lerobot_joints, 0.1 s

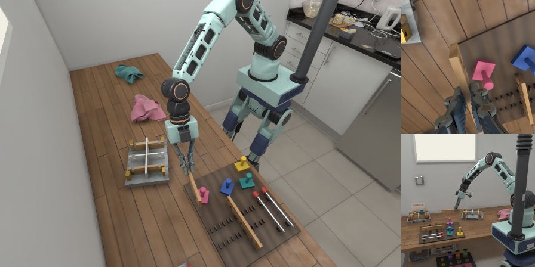R joints -4 45 11 83 17 43 -73, 628 208 145, 11 36 -93, -95 31 0, 9. Torso joints 403. Camera 855 566 765, -42 -55 -72, -80 60 2
{"j1.pos": -3.6, "j2.pos": 45.2, "j3.pos": 10.9, "j4.pos": 82.7, "j5.pos": 17.2, "j6.pos": 43.3, "j7.pos": -73.0, "grip.pos": 6, "t1.pos": 403.4}

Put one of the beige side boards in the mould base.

{"j1.pos": 1.4, "j2.pos": 44.0, "j3.pos": 10.9, "j4.pos": 85.0, "j5.pos": 17.4, "j6.pos": 43.3, "j7.pos": -75.6, "grip.pos": 0, "t1.pos": 403.4}
